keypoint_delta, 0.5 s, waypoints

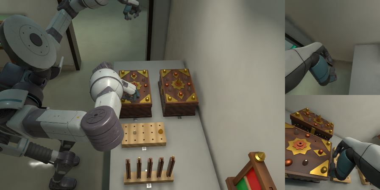R -60 962 820, 1 100 1, 99 0 -16, 11, tips 24 36 133, 26 80 135, 8 54 93. L -52 755 1363, -1 100 0, -72 -1 -69, 10, tips 24 -37 133, 26 -79 135, 9 -54 93. Base. Camera 1130, 2 74 67, 100 -2 0

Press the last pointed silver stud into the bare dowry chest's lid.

R537577362495500499505500501t500500500i500500500m500500500 L500500500496500498503500504t500501500i500500500m500500500 B500500500
